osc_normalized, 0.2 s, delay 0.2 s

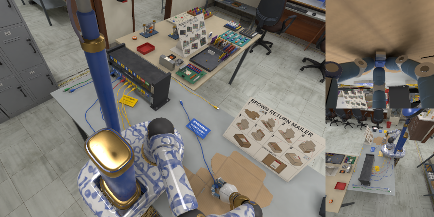R 202 -304 22, 34 54 -77, -53 78 32, 11, tips 0 -17 144, 15 9 145, -6 2 145. Base. Camera -244 -227 944, 51 39 -77, 68 -73 8

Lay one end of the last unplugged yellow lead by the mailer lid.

[-0.004, -0.008, 0.084, 0.000, 0.000, 0.000, 0.84, 0.000, 0.000, 0.000, 0.000, 0.000, 0.000, 0.000, 0.000, 0.000, 0.000, 0.000, 0.000]
